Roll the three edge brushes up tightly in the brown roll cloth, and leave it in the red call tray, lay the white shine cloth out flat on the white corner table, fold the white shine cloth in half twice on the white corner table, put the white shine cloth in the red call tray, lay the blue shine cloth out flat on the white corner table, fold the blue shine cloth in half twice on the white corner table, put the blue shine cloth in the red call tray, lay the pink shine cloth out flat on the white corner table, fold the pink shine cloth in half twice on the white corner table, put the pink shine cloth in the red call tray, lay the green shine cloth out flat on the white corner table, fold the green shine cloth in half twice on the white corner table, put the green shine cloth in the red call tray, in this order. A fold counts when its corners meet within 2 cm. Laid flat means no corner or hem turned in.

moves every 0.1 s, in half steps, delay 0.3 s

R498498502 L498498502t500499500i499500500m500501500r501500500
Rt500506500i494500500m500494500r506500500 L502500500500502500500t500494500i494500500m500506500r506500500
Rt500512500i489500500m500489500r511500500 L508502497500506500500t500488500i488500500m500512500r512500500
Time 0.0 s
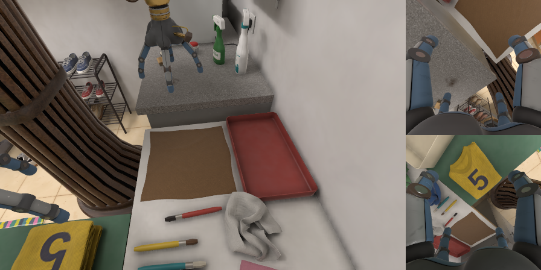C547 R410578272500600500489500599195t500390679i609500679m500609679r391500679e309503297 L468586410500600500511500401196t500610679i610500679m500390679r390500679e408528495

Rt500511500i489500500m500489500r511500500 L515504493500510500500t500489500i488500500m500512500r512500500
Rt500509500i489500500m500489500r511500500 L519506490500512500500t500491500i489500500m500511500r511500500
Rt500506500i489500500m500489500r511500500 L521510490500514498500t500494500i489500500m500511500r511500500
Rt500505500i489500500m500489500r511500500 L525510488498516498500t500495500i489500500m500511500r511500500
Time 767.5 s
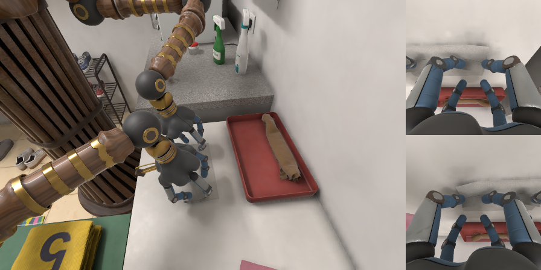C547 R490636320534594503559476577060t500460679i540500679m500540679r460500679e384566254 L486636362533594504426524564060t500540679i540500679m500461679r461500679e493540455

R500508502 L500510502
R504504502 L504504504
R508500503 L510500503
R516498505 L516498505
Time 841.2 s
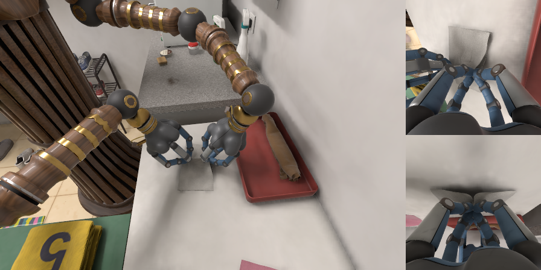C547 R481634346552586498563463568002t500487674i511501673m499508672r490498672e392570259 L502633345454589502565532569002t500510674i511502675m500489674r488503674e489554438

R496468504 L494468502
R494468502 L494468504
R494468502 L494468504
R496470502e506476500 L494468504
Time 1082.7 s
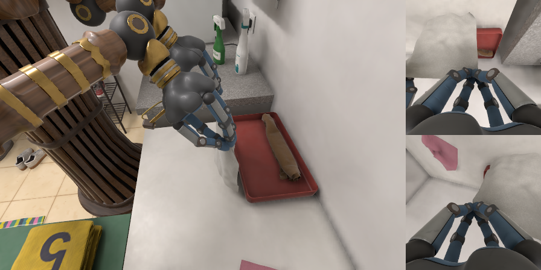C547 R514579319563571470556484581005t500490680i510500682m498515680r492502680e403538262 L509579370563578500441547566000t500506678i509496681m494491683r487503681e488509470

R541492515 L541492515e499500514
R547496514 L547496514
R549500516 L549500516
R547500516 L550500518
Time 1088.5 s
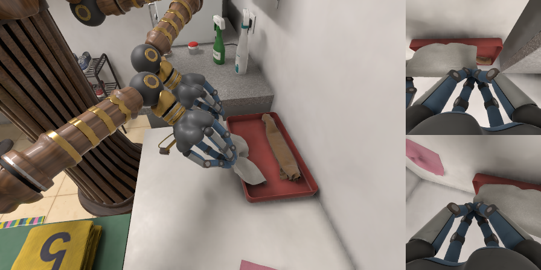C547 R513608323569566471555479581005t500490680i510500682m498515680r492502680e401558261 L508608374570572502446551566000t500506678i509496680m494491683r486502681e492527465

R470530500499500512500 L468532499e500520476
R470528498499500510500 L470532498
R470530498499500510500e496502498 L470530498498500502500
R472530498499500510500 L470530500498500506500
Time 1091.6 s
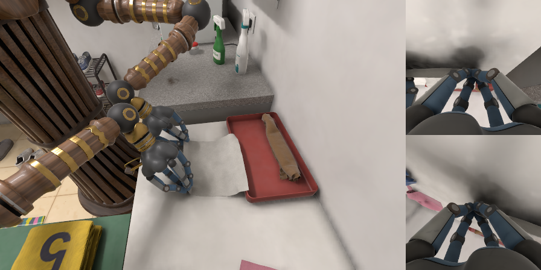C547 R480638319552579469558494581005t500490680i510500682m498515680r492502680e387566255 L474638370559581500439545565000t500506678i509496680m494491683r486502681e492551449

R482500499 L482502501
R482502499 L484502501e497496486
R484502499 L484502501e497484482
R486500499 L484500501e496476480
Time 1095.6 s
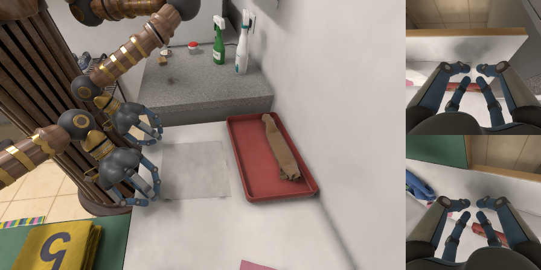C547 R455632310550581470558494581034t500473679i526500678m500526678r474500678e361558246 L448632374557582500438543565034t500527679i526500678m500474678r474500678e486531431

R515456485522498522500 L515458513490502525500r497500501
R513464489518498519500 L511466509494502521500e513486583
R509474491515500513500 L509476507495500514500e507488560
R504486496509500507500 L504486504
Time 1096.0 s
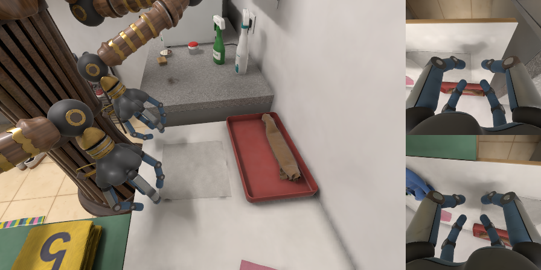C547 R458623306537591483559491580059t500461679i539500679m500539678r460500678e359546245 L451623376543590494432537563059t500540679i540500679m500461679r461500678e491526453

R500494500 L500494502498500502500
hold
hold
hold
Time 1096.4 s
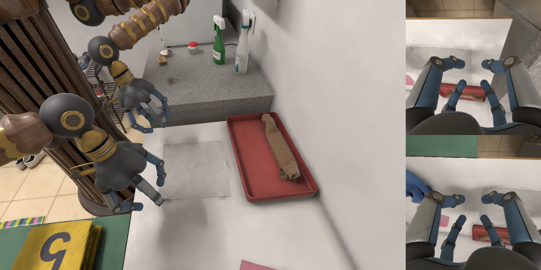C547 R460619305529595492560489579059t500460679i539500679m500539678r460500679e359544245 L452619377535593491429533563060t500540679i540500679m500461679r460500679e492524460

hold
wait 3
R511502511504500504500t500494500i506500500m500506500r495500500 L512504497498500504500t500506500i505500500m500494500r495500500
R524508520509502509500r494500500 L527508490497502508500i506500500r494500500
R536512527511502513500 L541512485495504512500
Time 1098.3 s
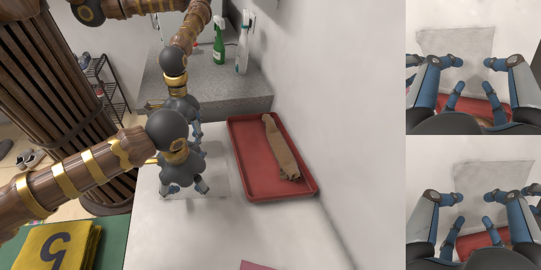C547 R485631323499598522567485572072t500454679i546500679m500546679r454500679e395558258 L482630363502598478426516565072t500546679i546500679m500455679r454500679e493544481

R508522503 L508522503
R506522504 L506522504
R502518502 L504518504
R500512500 L500512502
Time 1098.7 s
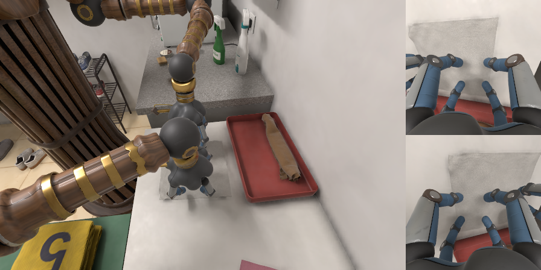C547 R489636324499597523567484572072t500454679i546500679m500546679r454500679e397561260 L485636363501598478426515566072t500546679i546500679m500455679r454500679e493548481

R498508500 L498508502e500506500
R498506502 L498508502e500506500
R500506502 L500506502e500506500
R500504502 L500504500e500506500
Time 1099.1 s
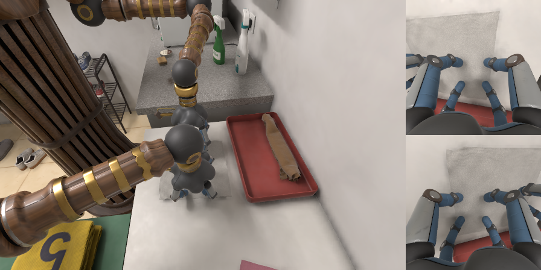C547 R489640324499597523567484572072t500454679i546500679m500546679r454500679e398563260 L486640363501598478426516566072t500546679i546500679m500455679r454500679e493550481

R498504502 L498504500e500506500
Le500506500
hold
L498504502498500500500
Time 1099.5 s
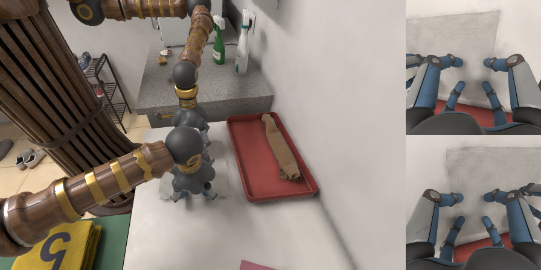C547 R489641324499597522568484572071t500455679i546500679m500546679r454500679e398563260 L486641363501598478426516566071t500545679i546500679m500455679r454500679e493551481

Rt500498500
Rt500500501i498500500m500498500r502500500 Lt500499501i498500500m500501500r501501500
R500506502t500503499i495500499m500495499r505500499 Lt500498500i495500499m500506498r505501499
R500508500502498500500t500509497i487500496m500488496r512500496 L498508502498498500500t500493498i489500497m500513496r512501497
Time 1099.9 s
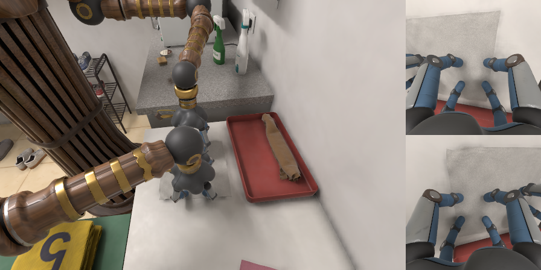C547 R489641324499598522567485572071t500455679i546500679m500546679r454500678e398563261 L486641364501597478426516565071t500545678i546500679m500455679r455499679e493551481

R498508500t500515495i478500492m500479492r521500492 Lt500488495i481500493m500521492r520500493
R498506500t500516494i476500490m500476490r523500490 L500508504t500485495i478500491m500523491r523500491
R498504498t500512496i482500493m500481493r518500493 L500506504i484500494m500516494
R498502498t500506499i492500498m500492498r508500498 L498502506t500494499i492500498m500507498r507500498
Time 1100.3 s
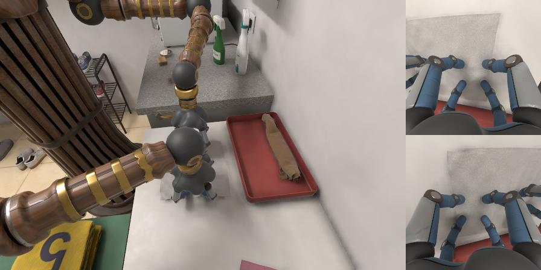C547 R489642324498597522567485573050t500465675i534500675m500534675r466500675e398564261 L486642364501597477425516565051t500537676i535500676m500467675r466500676e493552481

Rt500500502i502500503m500502503r498500503 Lt500500502i501500503m500499503r499500503
R498498500t500497503i506500505m500506505r494500505 L498498504t500502502i504500504m500496504r495500504
R500498498t500495503i508500505m500508505r492500505 L498498504t500504503i507500504m500493504r493500504
Rt500492505i511500506m500511506r490500506 L498500506t500507504i509500505m500490505r490500505
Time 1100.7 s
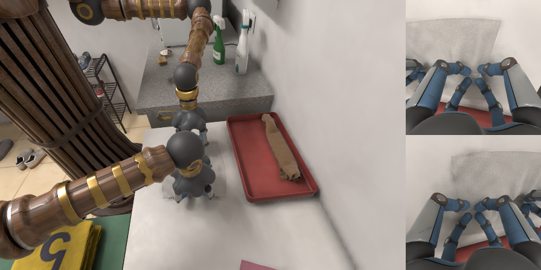C547 R489643323499597523567484573023t500476672i518500670m500519670r481500669e397564260 L486643364501597477426516565026t500526673i521500671m500481671r480500671e493552482

R498500500t500490505i512500505m500512505r488500506 Lt500509505i511500505m500487505r488500505
R498502498t500492505i508500504m500508504r492500505 L498502504t500507504i507500504m500492504r492500504
Rt500495503i499500501m500499501r498500502 L498504504t500504502i499500500m500501500r499500501
R500506498t500500501i491500497m500491497r504499499 L498506506t500500501i492500497m500509497r505501499
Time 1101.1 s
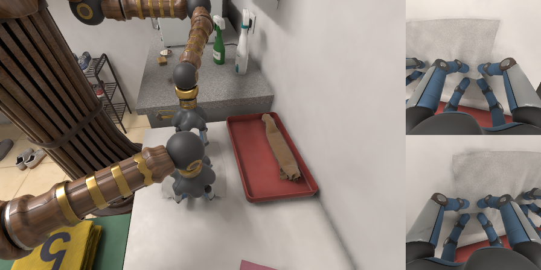C547 R489643323499597523567484573038t500472675i530500677m500530677r472500676e397564260 L486642365501597477425516565039t500528675i531500677m500470677r472500676e493552483

R500508498t500505498i484500493m500484493r511499495 Lt500495498i484500493m500516493r512501495
R500506498t500508497i482500492m500482492r515499493 L500506506t500490496i480500490m500520490r518501491
R500504498t500507497i486500494m500486494r513500494 L500506504t500489495i481500490m500519490r519500490
R498502500t500507497i489500495m500489495r511500495 L498502504t500491497m500513494
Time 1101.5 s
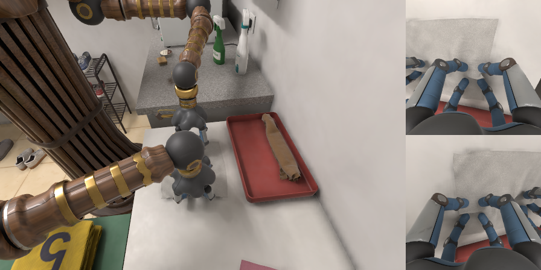C547 R489643322499597522567484573031t500474675i525500675m500525675r475500675e397564260 L485643365501597477425516565032t500527675i526500675m500475675r475500675e493552483

R498500500t500505498i493500497 Lt500494498i493500497r508500497
R498498500t500504499i495500498m500495498 L496498504i493499498m501507498
R498498498t500501501i499500501m500499501r501500501 L498498504t500497499i495499499m500504499r504500500
Rt500497503i504500504m500504504r497500504 L498500504t500502502i503499503m500498503r496500504
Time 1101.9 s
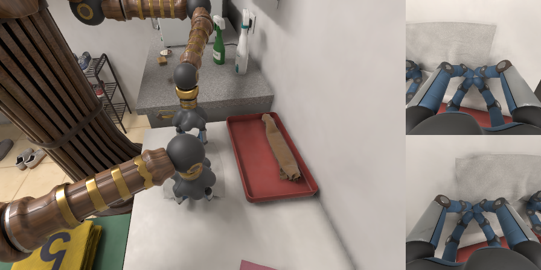C547 R490644321498597523567484573009t500482672i511500669m500511669r488500669e397565260 L486644366501597477425516565009t500517672i512501669m500489669r489500668e493553484

Rt500496503i506501504m500505504r495500504 L498500504t500504503i505498504m500495504r495500505
R500500500t500498502i503501502m500502502r498500502 L498500504t500502502i503499502m499497502r496500503e502494496
R500500498t500499501i499501500m500499500r501500500e504502502 L498500504t500500501i498499500m499503500r502500500e502496498
R498500498t500502500i495500498m500494497r505500498e500498500 L498500504t500497500i493500497m500507497r507500497
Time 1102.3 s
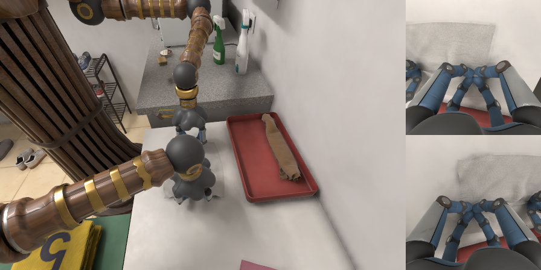C547 R490643321499597523567484573012t500483673i513499673m500514673r486500673e396565260 L486643366501597477425516565011t500518673i514501672m501487672r487500672e493553484

R500502498t500504499i491500496m500491495r508500496 L498502504t500495498i490500495m500510495r510500495
Rt500500501i499500500m500499500r501500500 L498502506t500497499i494500497m500506497r506500497
R498500500t500500501i497501499m500497499r502500499 Lt500496499i493499497m500507497r507501497
R498500500i499501500m500498500r501500501 Lt500495498i491499495m501509495r510501495
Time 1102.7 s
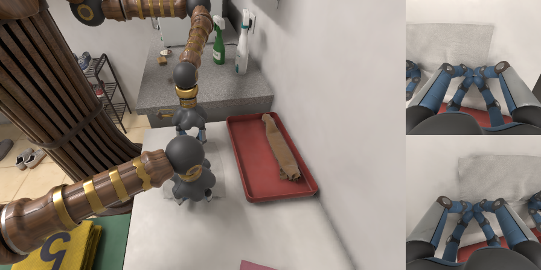C547 R490644320499597523567484573007t500485673i511499672m500512672r488500672e396564260 L485644367501597477426516565007t500515673i512501672m500489672r488499672e493552485

Rt500501500i495500498m500494497r504500498 L500502504t500493497i488499493m501512493r513501493
R500502498t500503499i492500496m500491495r507500496 L500502506t500490495i484499490m500515490r516501490
Rt500505498i489500494m500489494r510500494 L498502506m500515490
R498500498t500507497i487501492m500487492r512501493 Lr516501490
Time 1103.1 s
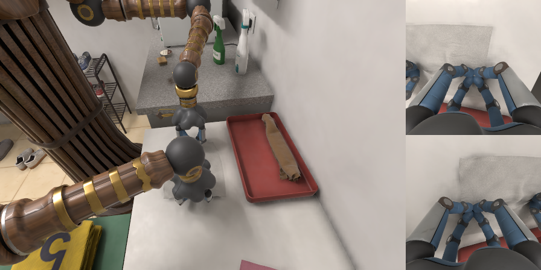C547 R490644320499597523567484573006t500486673i511500673m500512673r489500673e396564260 L485644367501597477426516565005t500514673i511502672m500490672r489499673e493552485

R498500498t500508495i485501490m500484490r514501491 L498502506t500491495m500516491
R500502498t500508495r514501491
R500500498r514501491 L500502506m500516490
L500502506t500490494i484498490r517501489
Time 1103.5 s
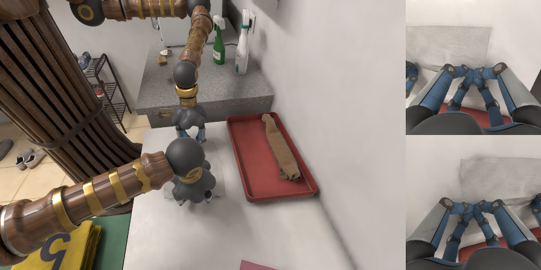C547 R490644319499597523567484573003t500488673i509500672m500511672r490499672e396565260 L485644368501597477426516565003t500513674i510501672m500490672r489499673e493552486

R498498498t500508496
R498496498 L498498504
R498494500 L498496504
R498492502t500503498i491500495m500491495r508501496 L500496504m500516489
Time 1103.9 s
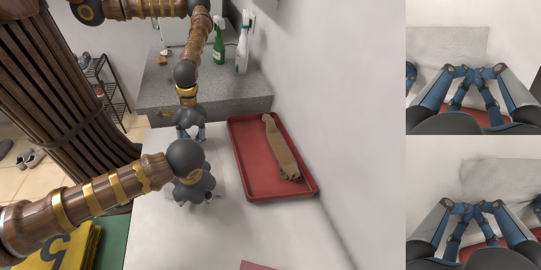C547 R490644319499597523567484573003t500488673i509500672m500510673r490499672e396565260 L485644369501597477426516565003t500513674i510502672m501491673r489499673e493552487

R498492502t500498501i499500500m500498500r500501501 L498494502r518501489
R500492502t500500501i497500499m500496499r502501500 L498492502t500495497i491498495m500509494r511501494
Rt500503499i494501497m500493496r506501497 Lt500500501i499498500m500502499r503501499
Rt500497504i505501505m500504504r495501505
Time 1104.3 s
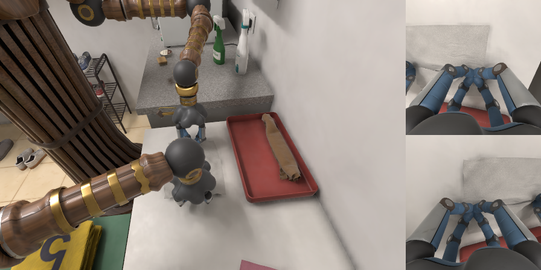C547 R490643318499597523567484573005t500487674i510499673m500511674r490499673e396564259 L485643369501597477425516565003t500513674i509502672m500491673r489499673e493551487

R498498502t500498504m500504505r495501505 Lr504501498
Ri503501504m500503504r497501504 Lt500497499i497498499m500504499r506501498
Rt500503501i498500502m500498502r502500502
Rt500504500i496500500m500495500r503500501 Li496499498m500505498
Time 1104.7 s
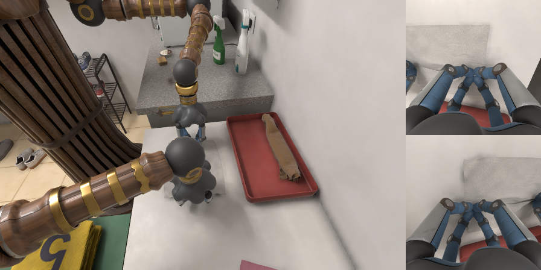C547 R490642318499597523567484573011t500484678i514500677m500515677r486500677e396564259 L486642369501597477425516565006t500515676i511501674m500489674r488500675e493551487

Rt500505500i495500500m500494500r504500501 Lt500496498i495499498m500506497r507500496
Rt500505500i494500500m500494499r504500500
Rt500505500m500493499r505500500
Rt500507499i491500501m500491500r507500501
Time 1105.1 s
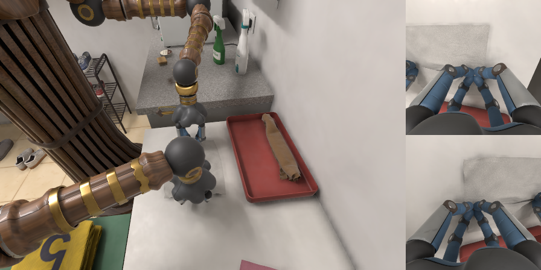C547 R490642318499597523567484573006t500487679i512500679m500513680r488500679e396564259 L485642369501597477426516565005t500515676i510501674m500490674r488500675e493551487

Rt500508498i490500499m500490499r508500501
Rt500510499m500489497r509500499
Rt500512496i486500493m499485493r511500495
Rt500519489i473500486m499471486r524500487
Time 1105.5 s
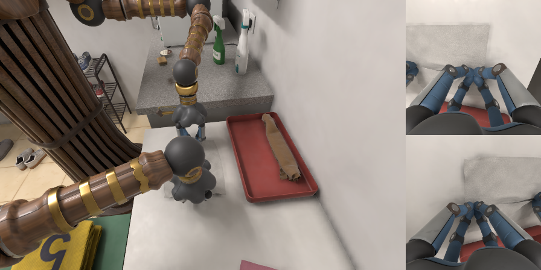C547 R490641318499597523567484573005t500488682i511500684m501513684r491500682e396563259 L485642369501597477426516565005t500514676i510501674m500490675r488500675e493551487

Rt500526482i462499477m499459476r536499478
Rt500528481i460499474m500456473r539499475
hold
Rt500528482
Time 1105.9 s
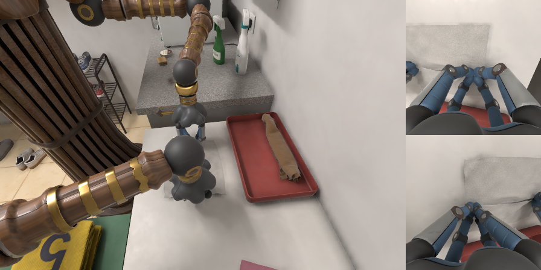C547 R490641318499597523567484573003t500490682i508500683m501512685r493501683e396563259 L485642369501597477426516565005t500514676i510501674m500490675r488499675e493551487

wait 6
R498502502 L498496502
R498500502 L498494502
R498496502 L500492502
R498490502 L498490502
R498486502t500526484i464501478m499462477r534500479 L498488502
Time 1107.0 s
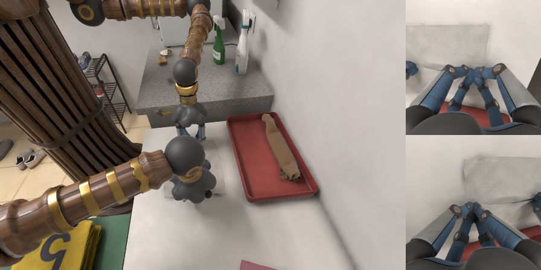C547 R490641318499597523567484573002t500489682i508499683m501510684r493500682e396564259 L485642369501597477426516565005t500514676i510501674m500490675r488499675e493551487

R498484502t500524485i467501480m499465479r531500481 L498486502
R498482502t500518490i476501487m499475487r521500488 L498484502
R498480502t500520489i474501486m499473485r524500487 L498482500
R498482502t500522488i471501484m499469483r527500485 L500482500
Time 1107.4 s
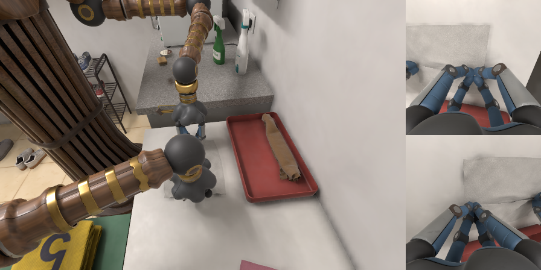C547 R490640318499597523567484573002t500489683i509499683m501510684r493500682e396563259 L486640369501597477425516565005t500514676i510502674m500490675r488499675e493550487

R498482500t500524486i468501481m499465480r530500482 L500484502
R500484500t500506497i497501496m499495495r501500497 L498486502
R500488502t500506496m499495495r501500496 L498490502
Rr502500496
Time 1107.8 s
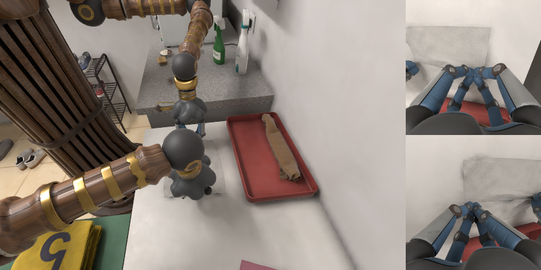C547 R490636318499597523567484573003t500488683i508499683m501511684r493500682e396561259 L486636369501597477426516565005t500514676i510502674m500490675r488499675e493548488

Rt500505497i496500496m500493495r503500497 L498498502
R498498502t500507496i492500495m500489494r507499496
Rt500506497i493500496m500490495r506499497
Rm500490495
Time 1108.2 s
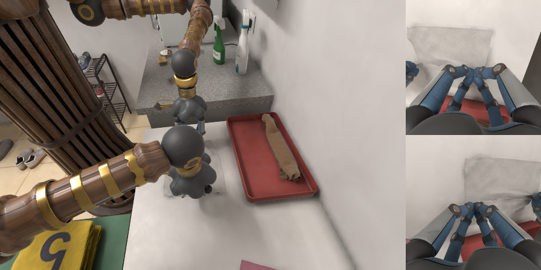C547 R490634318499597523567484573005t500489681i511501682m500514683r490501681e396560259 L486635369501597477426516565005t500514676i510502674m501490675r488499675e493547488

Rt500506497r506499497
hold
Rt500505497r506500497
hold
hold
Rt500506497i493500496m501490494r506500496
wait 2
Rt500506496i492499495m500489494r507500496
hold
Rt500500498i498499497m500495496r500500498
R498498504t500486500i515500500m500512499r483500501
R496498506t500470499i525500499m501519496r471500501
R497498508t500466501i530500500m501528500r469500500
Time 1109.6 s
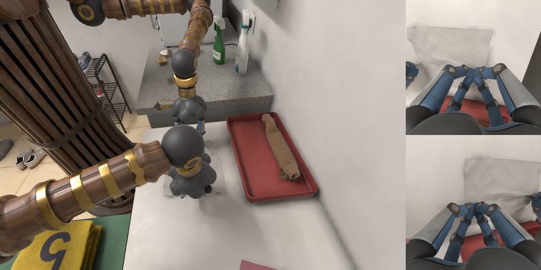C547 R490634318499597523567484573004t500489680i510501680m501514682r491502680e396560259 L485635369501597477426516565005t500514676i510502674m501490675r488499675e493547488

R499500508t500480499i524500500m500524500r477500499
R499500510m499515500r488499499
R497498510i506500500
R497498510r499499500e508494503
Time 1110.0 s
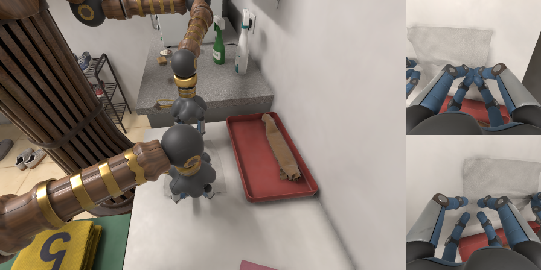C547 R490634319499597523567484573056t500458680i535501679m502534679r464502680e396561259 L485635369501597477426516565005t500514676i510502674m501490675r488499675e493547488

R499498508i500499500m499500500
R499498510t500501500m500499500
R499500510i499499500m500499500r501499500
R499500510m500499500
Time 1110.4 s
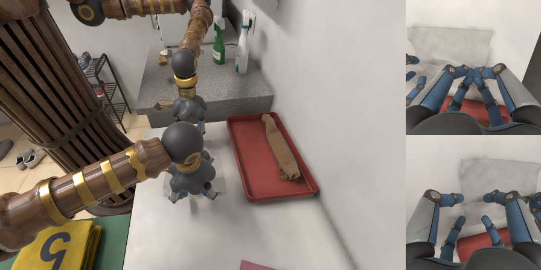C547 R489634321499597523567484573068t500456679i544501679m501544679r456501679e397560259 L485635369501597477426516565005t500514676i510502674m501490675r488499675e493548488

R497500510
R497500508
R499500508
R499502508
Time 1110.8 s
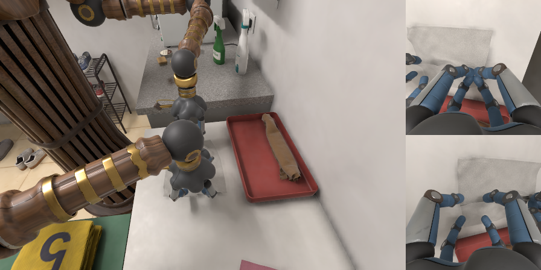C547 R489635323499597523567484573066t500457679i543500679m500543679r457500679e397560259 L485635369501597477426516565005t500514676i510502674m501490675r488499675e493548488

R499506508
R497508508
R497508508
R498510506
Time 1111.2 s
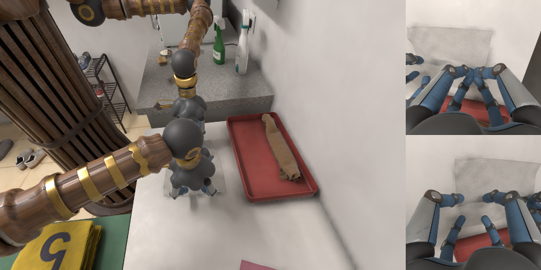C547 R489635324499597523567484573066t500457679i543500679m500543679r457500679e398561260 L485635369501597477426516565005t500514676i510502674m501490675r488499675e493548488

R498510506
R498508504
R498508502
R498508502
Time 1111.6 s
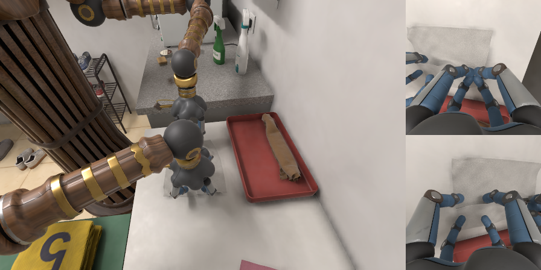C547 R489638326499597523567484573066t500457679i543500679m500543679r457500679e398562260 L485635369501597477426516565005t500514676i510502674m501490675r488499675e493548488

R498508502
R498508502
R498508502
hold
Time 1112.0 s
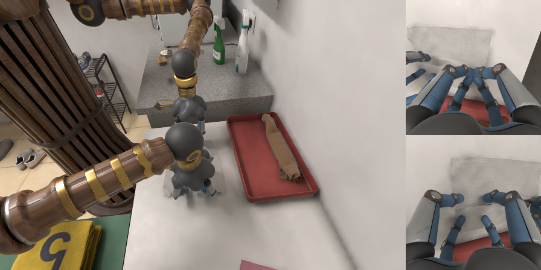C547 R489640326499597523567484573066t500457679i543500679m500543679r457500679e398564261 L485635369501597477426516565005t500514676i510502674m501490675r488499675e493548488

R498504502
hold
hold
R500506500500502500500i498500499r501500500
R500508498t500504499i491500497m500492498r508500498
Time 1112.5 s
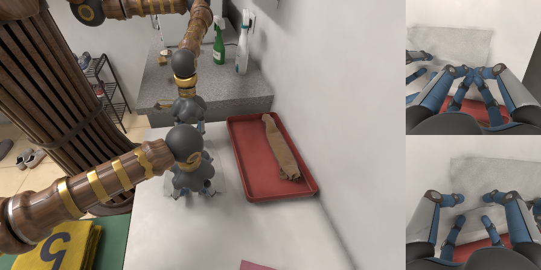C547 R489641326499597522567484573065t500458678i543500679m500543679r458500679e398564261 L485635369501597477426516565005t500514676i510502674m501490675r488499675e493548488

R500508498t500511496i481500493m500482494r517499494
R500510498t500517493i473500488m500473488r526499488
Rt500516494i476500489m500476489r524500489
R500502500500500498500t500511496i485500493m500485493r515500493
R498500498t500505500i495500500m500495500r505500500
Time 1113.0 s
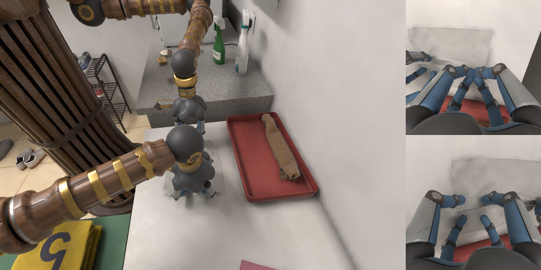C547 R489642325498598522568485572045t500466675i531500675m500531675r469500675e398565261 L485635369501597477425516565005t500514676i510502674m501490675r488499675e493548488

R498498498t500500502i502500504m500502504r498500504
Rt500486508i521500511m500520511r478500512
R500498500i521500510m500520510
Rt500488506r484500507
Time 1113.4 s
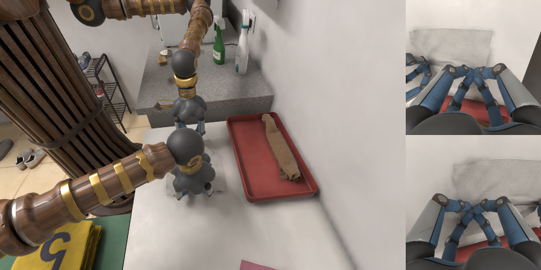C547 R489643325499598522567484572014t500480671i513500668m500514668r487500668e398565261 L485635369501597477426516565005t500514676i510502674m501490675r488499675e493548488

R498500502t500489505r488500505
Rt500489505r488501505
Rt500488505r488502505
Rt500488504r488502504
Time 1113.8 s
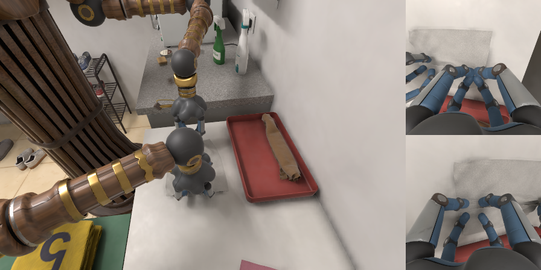C547 R490642325499598522567484572041t500472676i533500678m500533678r473499676e398565261 L485635369501597477425516565005t500514676i510502674m501490675r488499675e493548488

Rt500488504r488501504
Rt500489504
Rt500489504r490500503
hold
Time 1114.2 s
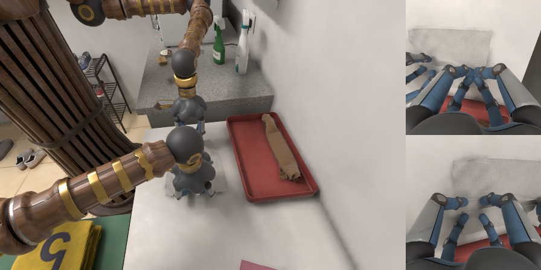C547 R490642325499598522567484572046t500468678i534500678m500534679r468500678e398564261 L485635369501597477425516565005t500514676i510502674m501490675r488499675e493548488

R496512498r491500503
R494516496
R494520494502500502500t500497502i499500500m500499500r499499502
R496520494t500501500i495500498m500494498r504499499
R496520496t500507497i487500494m500486494r513498495
R498518496t500512495i478500490m500477489r520497491
